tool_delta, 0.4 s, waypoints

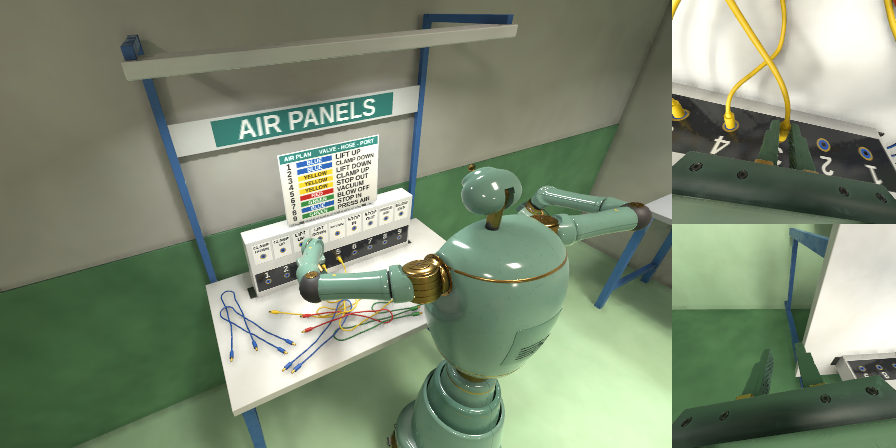R 758 872 1251, -29 91 31, -76 -1 -65, 31. L -159 972 1102, -18 90 39, -90 1 -43, 13. Base. Camera 1079, -2 55 83, 100 4 0

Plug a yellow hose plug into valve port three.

R500500500 L496499504499499500487 B500500500
